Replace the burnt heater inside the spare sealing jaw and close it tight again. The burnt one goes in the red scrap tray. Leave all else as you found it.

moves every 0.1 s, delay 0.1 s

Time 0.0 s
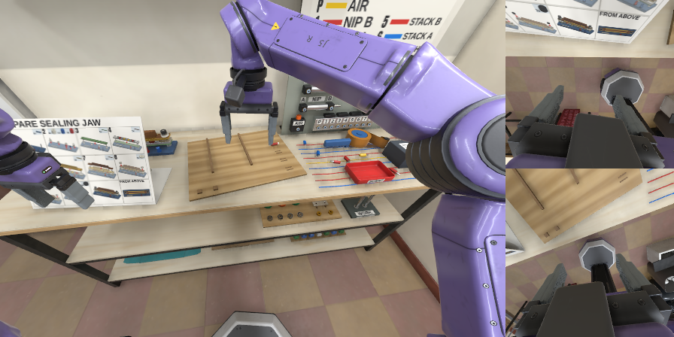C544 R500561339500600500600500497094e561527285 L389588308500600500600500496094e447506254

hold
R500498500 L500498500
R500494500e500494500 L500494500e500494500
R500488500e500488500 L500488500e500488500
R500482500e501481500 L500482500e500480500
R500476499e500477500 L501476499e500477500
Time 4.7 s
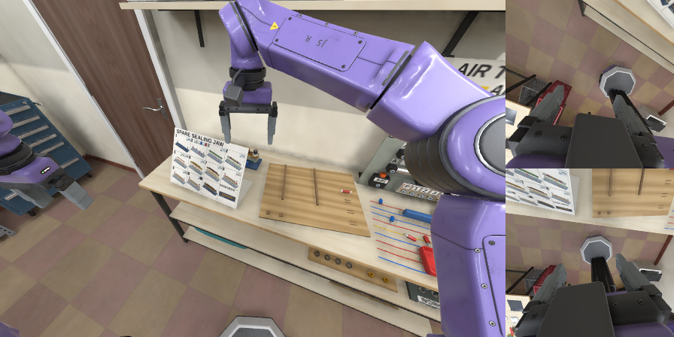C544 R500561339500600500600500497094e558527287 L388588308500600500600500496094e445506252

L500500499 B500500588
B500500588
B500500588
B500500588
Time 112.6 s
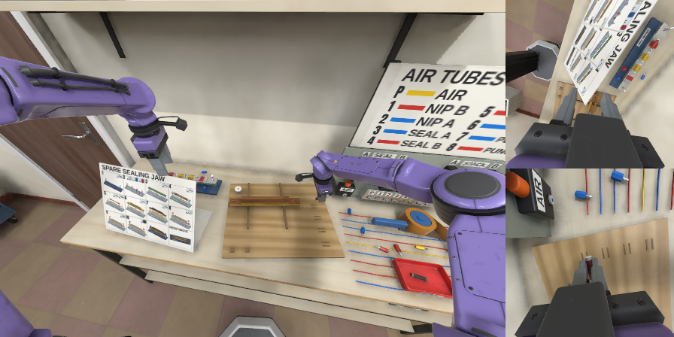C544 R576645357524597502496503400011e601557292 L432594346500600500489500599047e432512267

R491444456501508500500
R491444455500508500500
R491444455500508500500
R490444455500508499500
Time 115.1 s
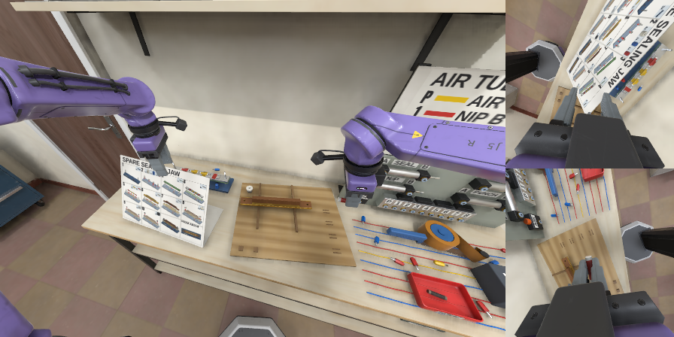C544 R568595317524597500473507404011e615531259 L432594346500600500489500599047e432511267

B500500556
L499500500 B500500561
B500500567
R499499500 B500500571
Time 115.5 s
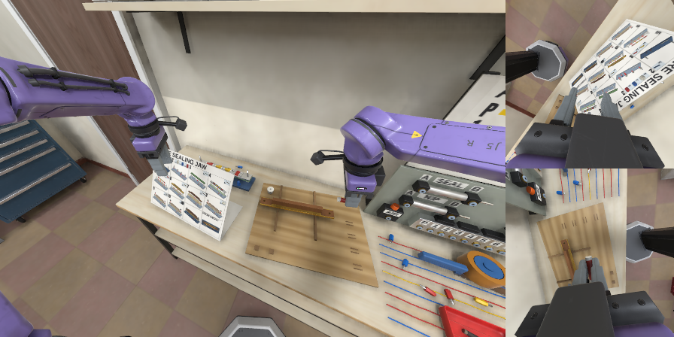C544 R568595317524597500473507404011e615531259 L432594346500600500489500599047e431511267

L499500499 B500500576
R499499500 B500500580
R499500500 B500500583
B500500585
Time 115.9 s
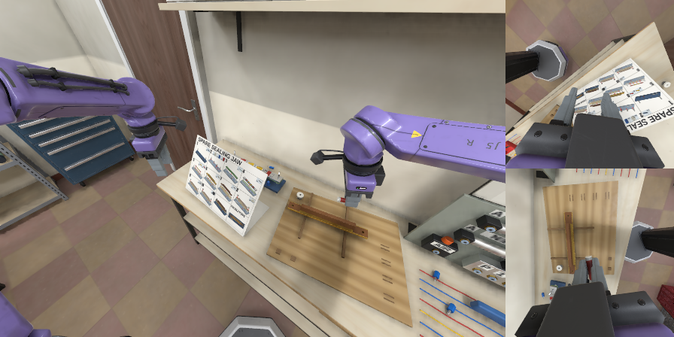C544 R568595317524597500473507404011e615531259 L432594346500600500489500599047e431511267

B500500587
B500500588
B500500588
R500499499501499500500 B500500588
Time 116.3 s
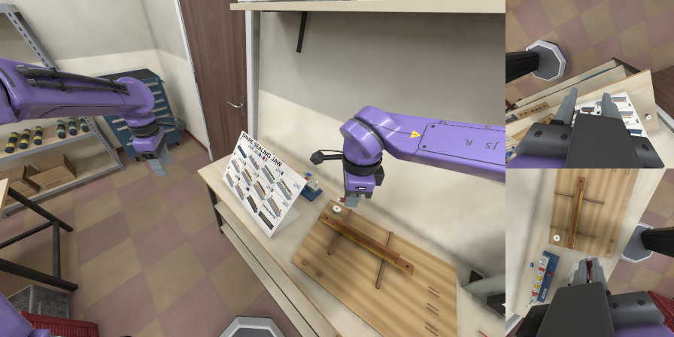C544 R568595317524597500473507404011e616531256 L432594346500600500489500599047e433511269

B500500588
B500500586
B500500584
R500500500 B500500581
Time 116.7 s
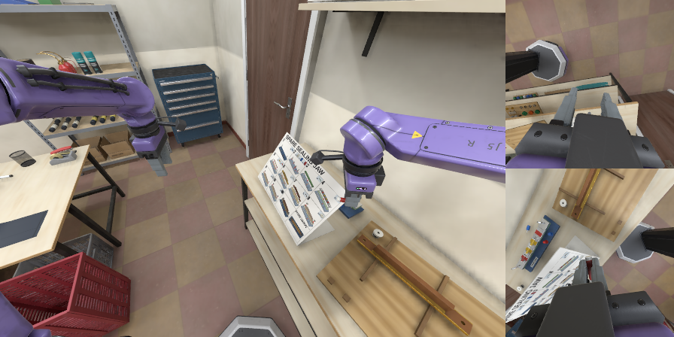C544 R568595317524597501473508404011e615531259 L432594346500600500489500599047e431511267

B500500578
B500500574
B500500569
B500500564
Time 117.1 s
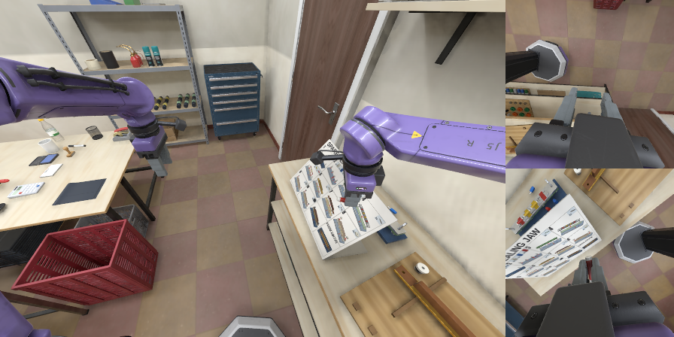C544 R568595317524597501473507404011e615531259 L432594346500600500489500599047e432511266

R501500499 B500500558
R501500499500501500500 B500500552
B500500545
L501499500 B500500539
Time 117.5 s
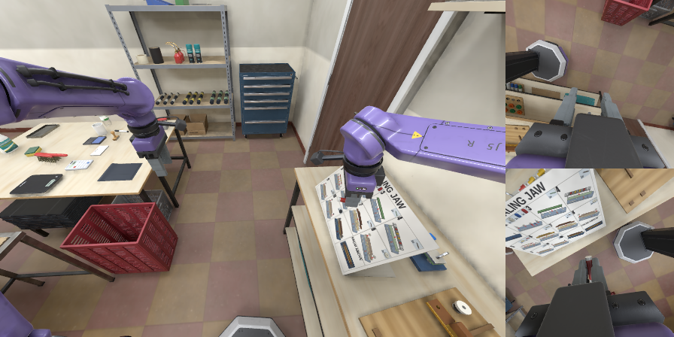C544 R568595317524597501473508404011e615531259 L432594346500600500489500599047e432511267

B500500532
B500500525
R501500499 L501500500 B500500517
R502500499 L502500500 B500500510
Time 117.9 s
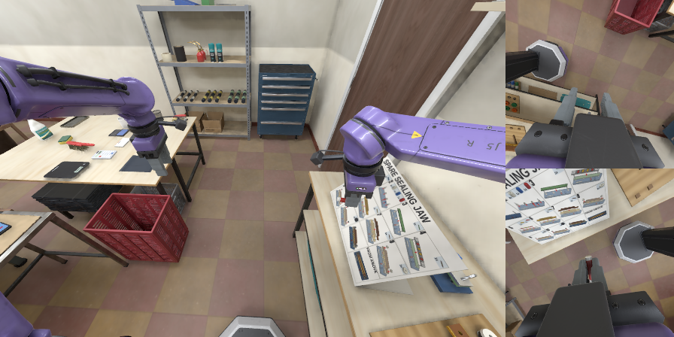C544 R568595317524597501473507404011e615531259 L432593346500600500489500599047e432511267

B501500503
B507500500
B516500499
B526500499
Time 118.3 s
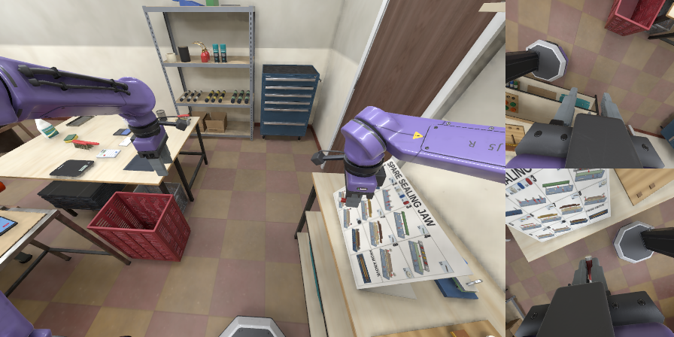C544 R568594317524597501473508404011e615532260 L432593347500600500489500599047e432512268

B535500500
B543500500
B550500500
B557500500
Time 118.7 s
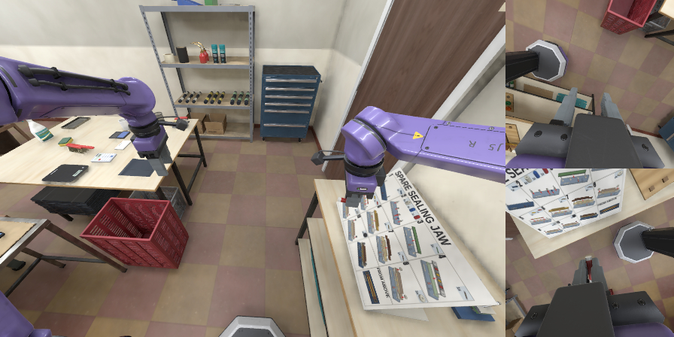C544 R568595317524597501473508404011e615532259 L433593346500600500489500599047e432511267

B562500500
L500501502 B567500500
B570500500
B573500500
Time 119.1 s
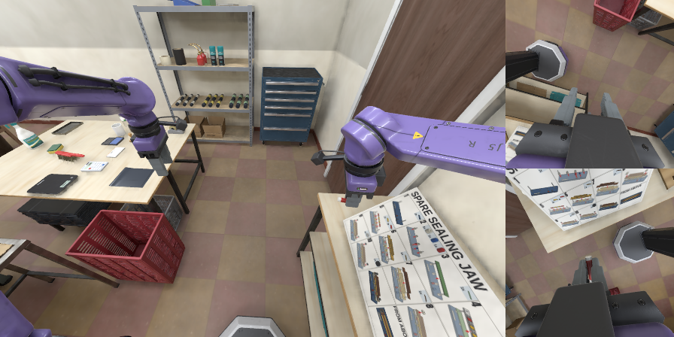C544 R568595317524597501473508404011e615532255 L432594346500600500489500599047e432511263

B573500500
B573500500
B571500500
B569500500
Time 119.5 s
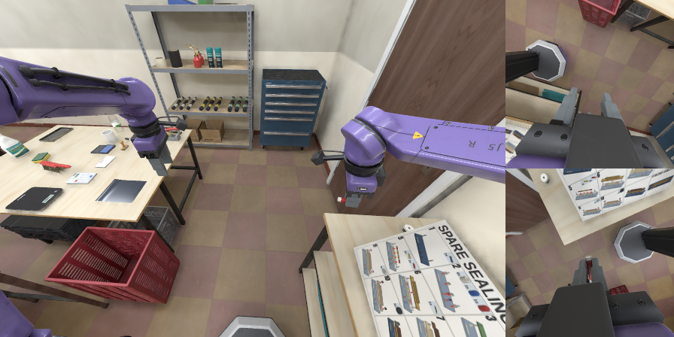C544 R568595317524597501473507404011e615531259 L432594346500600500489500599047e432511267

B565500500
B559500500
B553500500
B546500500
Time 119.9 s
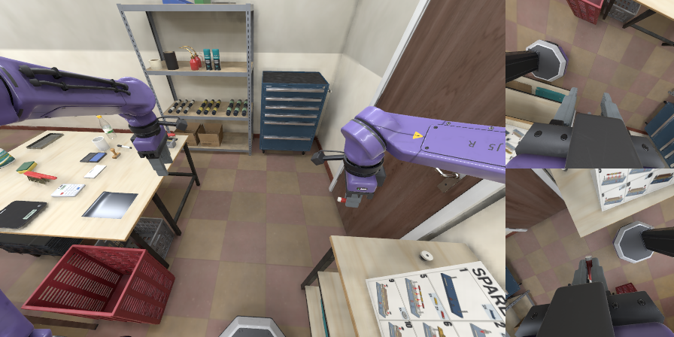C544 R568595317524597500473507404011e615531258 L432594346500600500489500599047e432511266

B538500500
B529500500
B521500500
B511500500
